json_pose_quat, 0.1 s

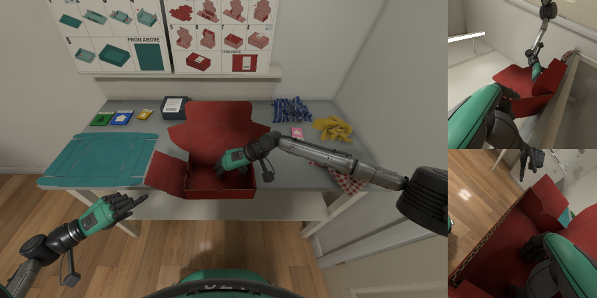R 456 -27 817, 14 1 -99, -3 100 1, 55, tips 15 12 124, 21 82 124, 4 82 125, -12 82 122, -28 84 109. L 329 276 839, 65 -51 -57, -15 65 -75, 72, tips 15 13 123, 16 -105 124, 6 -43 75, -10 -40 66, -21 -39 60. Base. Head 0 45. Camera 106 0 1362, 66 0 -75, 0 -100 0
{"right": {"position": [0.456, -0.027, 0.817], "rotation": [0.070, -0.016, 0.997, 0.005], "gripper": 0.055, "thumb": [0.015, 0.012, 0.124], "index": [0.021, 0.082, 0.124], "middle": [0.004, 0.082, 0.125], "ring": [-0.012, 0.082, 0.122], "little": [-0.028, 0.084, 0.109]}, "left": {"position": [0.329, 0.276, 0.839], "rotation": [0.287, -0.210, 0.861, -0.364], "gripper": 0.072, "thumb": [0.015, 0.013, 0.123], "index": [0.016, -0.105, 0.124], "middle": [0.006, -0.043, 0.075], "ring": [-0.010, -0.040, 0.066], "little": [-0.021, -0.039, 0.060]}, "base": [0.000, 0.000, 0.000], "head": [0.001, 0.787]}

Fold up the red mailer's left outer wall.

{"right": {"position": [0.455, -0.028, 0.809], "rotation": [0.068, -0.016, 0.998, 0.002], "gripper": 0.058, "thumb": [0.016, 0.012, 0.124], "index": [0.022, 0.088, 0.125], "little": [-0.027, 0.085, 0.109]}, "left": {"position": [0.357, 0.304, 0.858], "rotation": [0.279, -0.107, 0.912, -0.281], "gripper": 0.070, "thumb": [0.015, 0.012, 0.123], "little": [-0.021, -0.039, 0.059]}}
